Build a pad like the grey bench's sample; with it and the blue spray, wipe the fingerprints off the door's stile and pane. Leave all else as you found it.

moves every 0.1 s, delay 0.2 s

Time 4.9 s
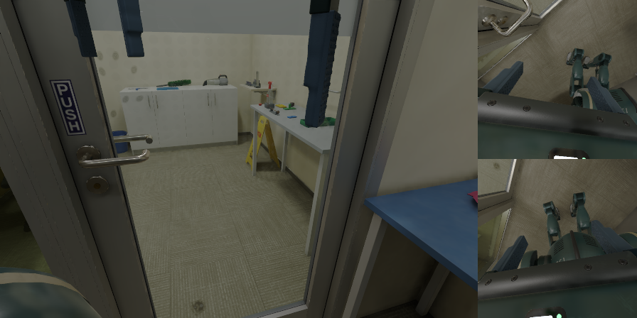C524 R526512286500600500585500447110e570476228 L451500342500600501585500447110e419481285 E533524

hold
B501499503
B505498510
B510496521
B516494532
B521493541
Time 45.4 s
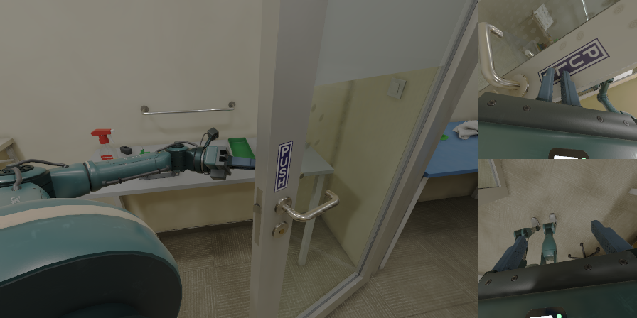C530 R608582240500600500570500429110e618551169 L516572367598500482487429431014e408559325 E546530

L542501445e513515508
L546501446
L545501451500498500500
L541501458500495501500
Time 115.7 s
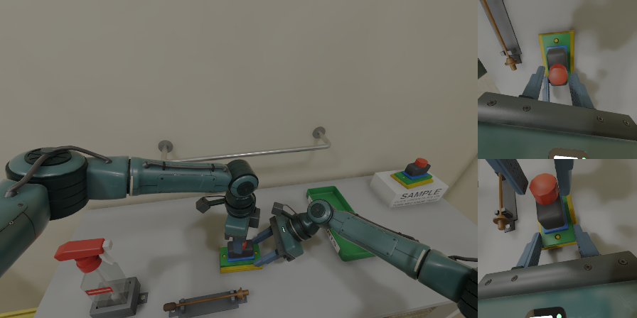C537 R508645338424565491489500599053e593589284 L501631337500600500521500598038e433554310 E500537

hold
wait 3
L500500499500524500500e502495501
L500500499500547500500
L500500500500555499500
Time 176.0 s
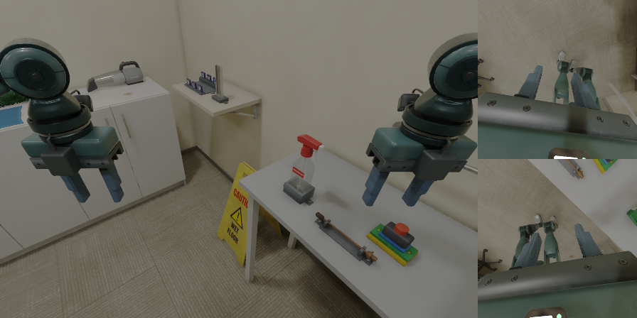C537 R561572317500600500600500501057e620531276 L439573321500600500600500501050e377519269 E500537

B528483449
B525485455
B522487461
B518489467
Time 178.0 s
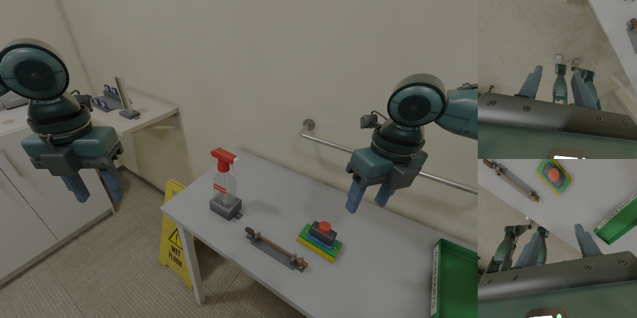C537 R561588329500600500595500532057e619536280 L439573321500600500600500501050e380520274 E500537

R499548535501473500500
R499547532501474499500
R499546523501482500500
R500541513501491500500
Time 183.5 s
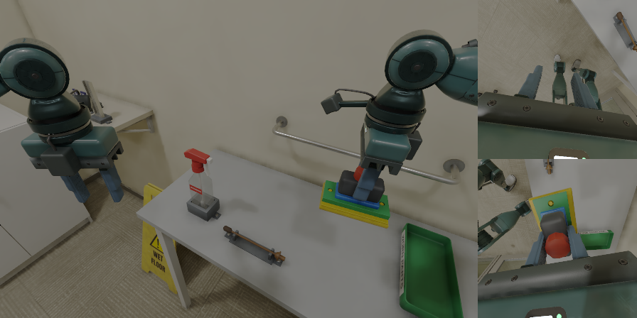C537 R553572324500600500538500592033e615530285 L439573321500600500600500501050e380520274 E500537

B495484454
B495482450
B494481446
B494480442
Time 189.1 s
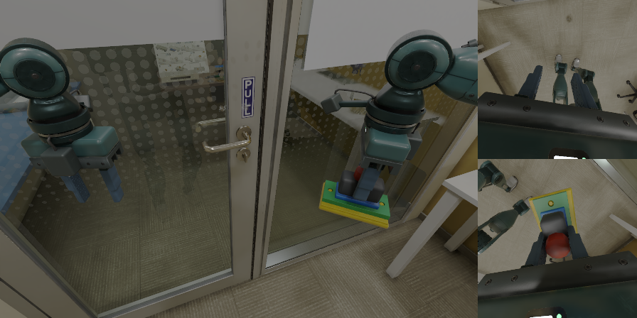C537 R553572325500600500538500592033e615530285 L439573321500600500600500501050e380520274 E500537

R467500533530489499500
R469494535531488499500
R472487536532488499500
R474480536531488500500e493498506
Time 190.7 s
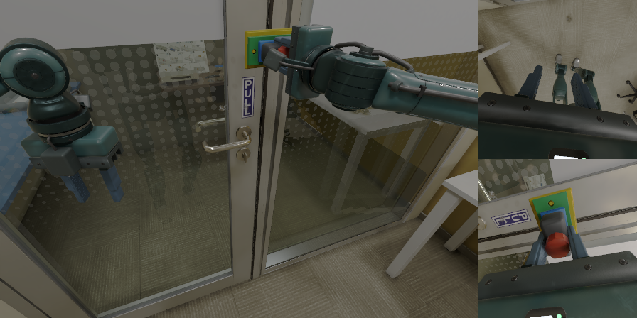C537 R518525378465501594500400501033e605532295 L439573321500600500600500501050e380520274 E500537

R500499500
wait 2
R499498501
hold
R500499500
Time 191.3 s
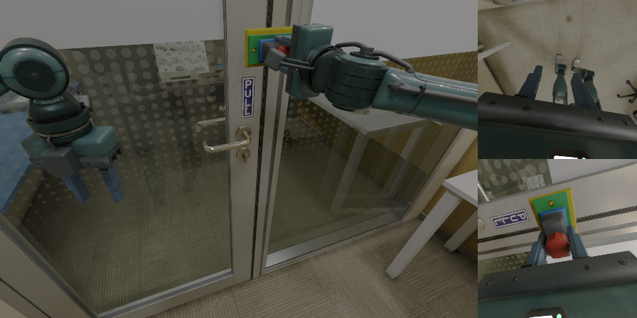C537 R518524379465500594500400500033e605532295 L439573321500600500600500501050e380520274 E500537

hold
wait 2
R490500516
R480499532
R475499538
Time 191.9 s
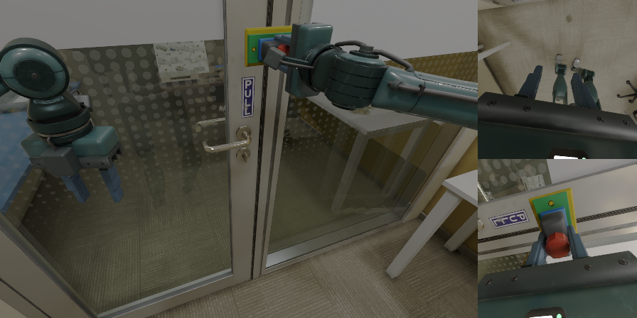C537 R518524380465500594500400500033e605532295 L439573321500600500600500501050e380520274 E500537

R476499537501500500500
R480499532e470497515
R485499526e475496511
R490498520e482498507
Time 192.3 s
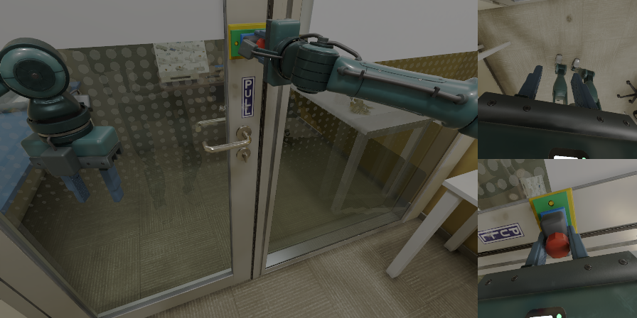C537 R507524396465500594500400500033e592532303 L439573321500600500600500501050e380520274 E500537

R493499515e485500506
R497499508e492500503
Re495499502
hold
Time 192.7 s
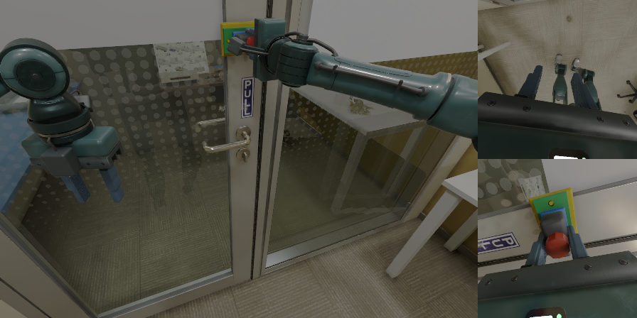C536 R503524403466499594501400500033e583532308 L439573321500600501600500501050e379520275 E500537

hold
R498514505
R498529504
R498544504
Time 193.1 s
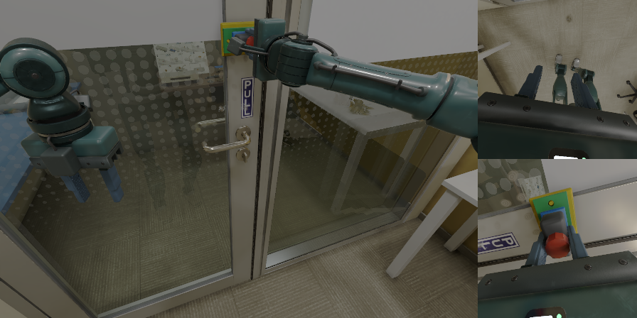C536 R504524403466499594501400499033e583532308 L439573321500600501600500501050e379520275 E500537

R499550504
R499553504
R499553504
R499553504499499499500e496530498
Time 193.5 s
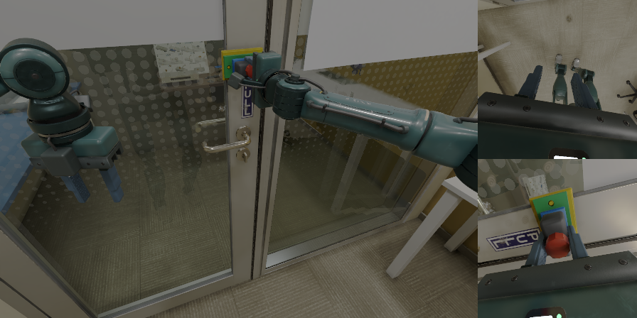C536 R504542403466499594501400499033e584543308 L439573321500600501600500501050e380520275 E500537

R499553503e495529497
R498553503e493531496
R498546503e493528495
R498512503e498505499
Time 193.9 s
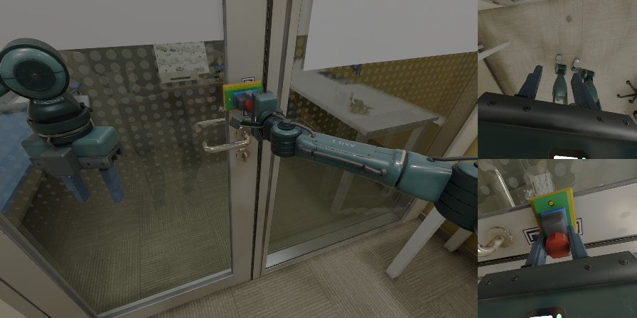C536 R504563403466499594500400499033e583557307 L439573321500600501600500501050e380520274 E500537

R499475503e503481504
R499454503e504468507
R498451503e503466506
R498451504e503466504
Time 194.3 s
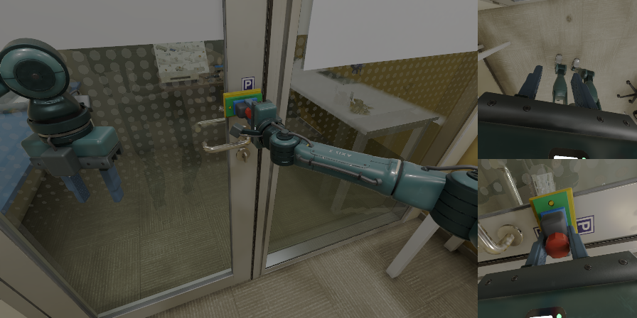C537 R504564403466500594500400500033e582561306 L439573321500600500600500501050e380520274 E500537

R499451504e502465503
R499450504
R499450504500500500500
R499451504
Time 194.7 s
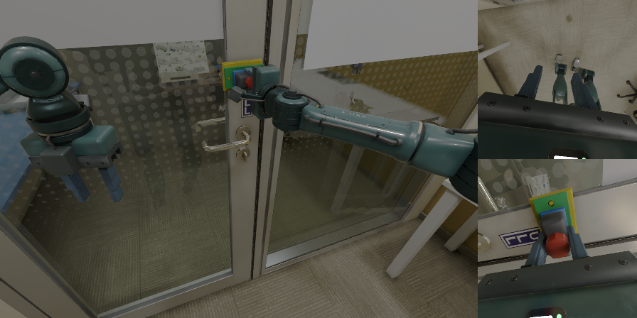C536 R504543403466500594500400500033e584546308 L439572321500600500600500501050e380519274 E500537

R499459504
R499491504
R498526504
R499547504e501528502
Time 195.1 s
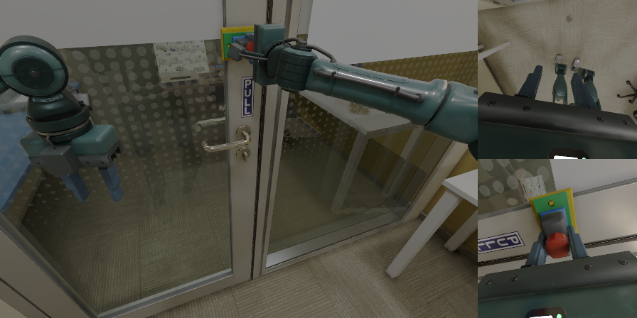C536 R504525403466499594500400500033e583534308 L439572321500600501600500501050e380519274 E500537

R499550504e500527500
R499550504
R498550503
R499550503
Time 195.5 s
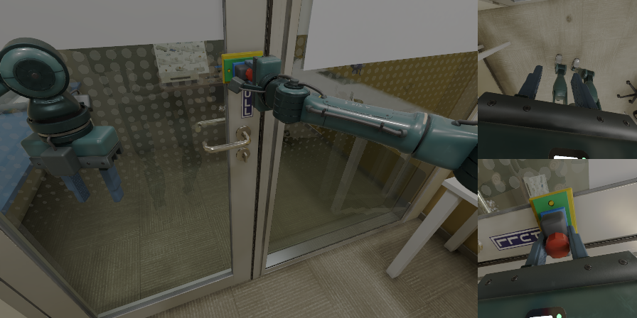C536 R504543403466499594500400499033e584543308 L439573321500600501600500501050e380519275 E500537

R499550503
R499549503
R499543503
R499510503
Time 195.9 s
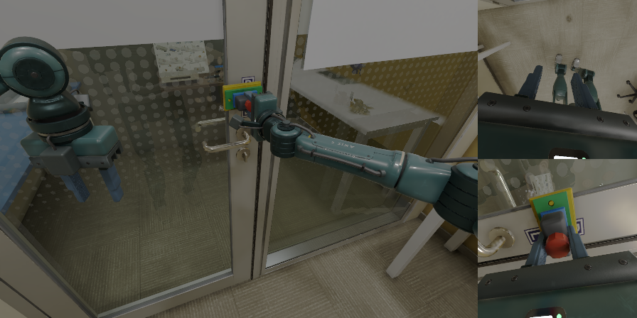C536 R504564403466499594500400499033e583558307 L439573321500600501600500501050e380520274 E500537

R499474503e503477505
R499453503
R499450504
R499451504
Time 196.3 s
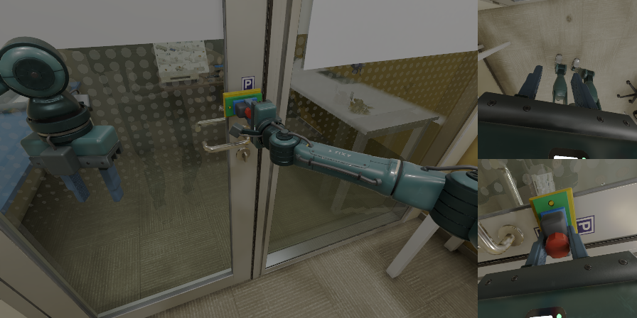C537 R504564403466500594500400500033e582561306 L439573321500600500600500501050e380520274 E500537

R499451504
R499451504e500463503
R499450504
R500451504
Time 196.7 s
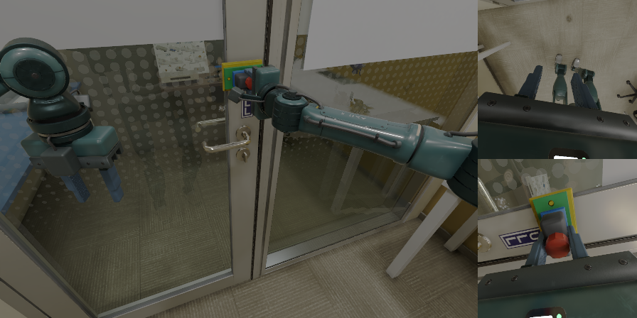C536 R503544403466500594500400500033e584548308 L439573321500600501600500501050e379520274 E500537

R499456504
R499471504
R499489504
hold
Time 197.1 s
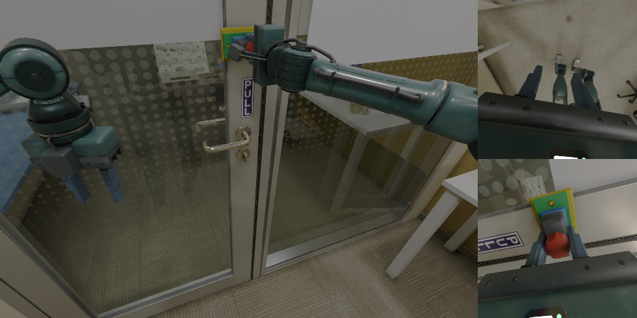C536 R504525403466500594500400500033e583534308 L439573321500600501600500501050e380520275 E500537

hold
R489499493
R476499482
R462499477
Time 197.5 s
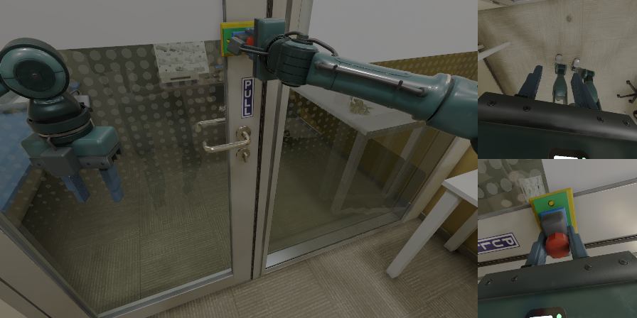C536 R503524402466500594500400500033e583532307 L439573321500600500600500501050e380520274 E500537

R455499480e471497508
R456500487e469497507
R462500494e469498506
R475499504e475500504
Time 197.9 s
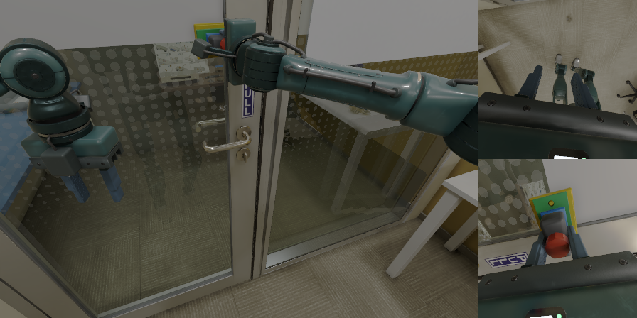C537 R487524394465500594500400500033e575531309 L439573321500600500600500501050e380520274 E500537

R488499512e483500502
R496499510
hold
hold
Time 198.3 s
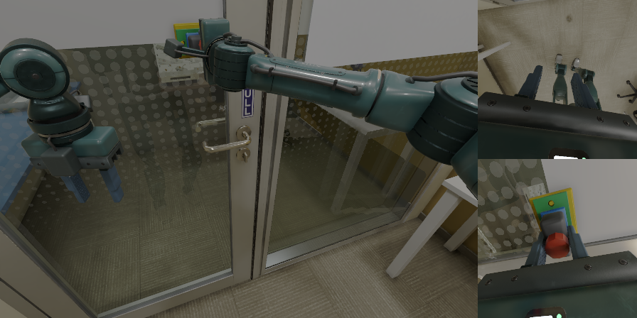C536 R477524395465500594500400500033e564531312 L439573321500600500600500501050e380520274 E500537

hold
R499520504
R499540504
R500550504500500500500
R501549504e501527501 Le500500500
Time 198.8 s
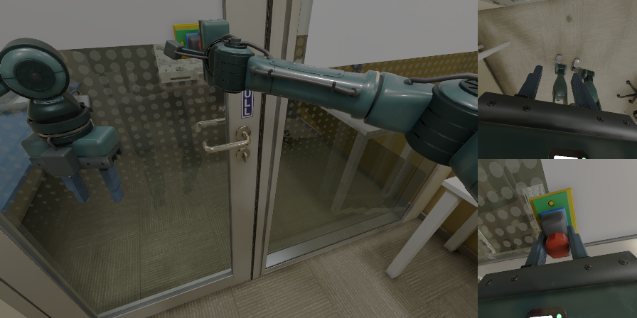C536 R477526396465500594500400500033e564533312 L439573321500600501600500501050e380520275 E500537

R500549504e498527500
R499549504e497527499
R500550503
R500550504
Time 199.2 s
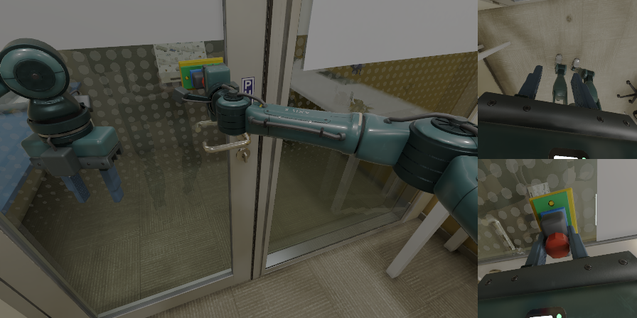C536 R477546396465500594500400500033e564545312 L439573321500600501600500501050e380520275 E500537

R500549503500499500500
R500543503
R499510503
R499474503e503481504
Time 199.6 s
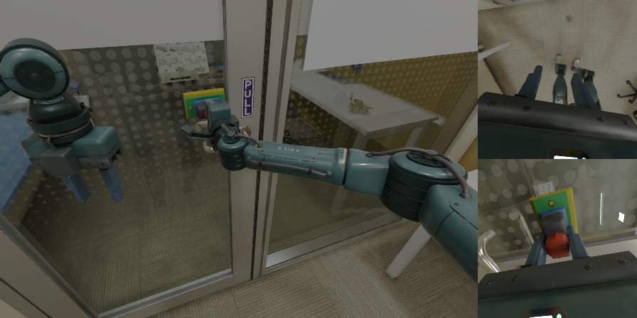C536 R477566396466500594500400500033e563557311 L439573321500600501600500501050e380520275 E500537

R500454503
R500451503
R500451503
R500452504
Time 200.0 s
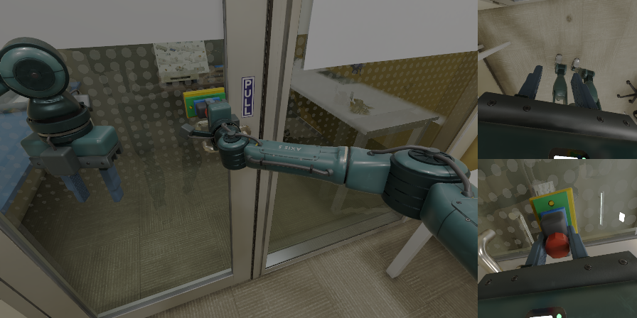C537 R477561395465500594500400500033e564554311 L439573321500600500600500501050e380519274 E500537

R500452504e499468501 Le500499500
R500451504500500500500
R499452504
R500458504
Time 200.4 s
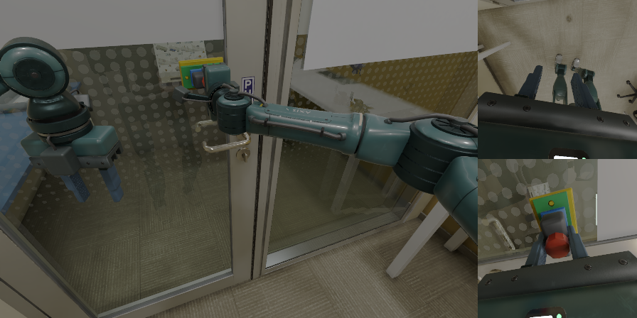C536 R477541396465500594500400500033e565542312 L439573321500600500600500501050e380519274 E500537

R500490504
R500527504
R500547504e500525502
R500549504
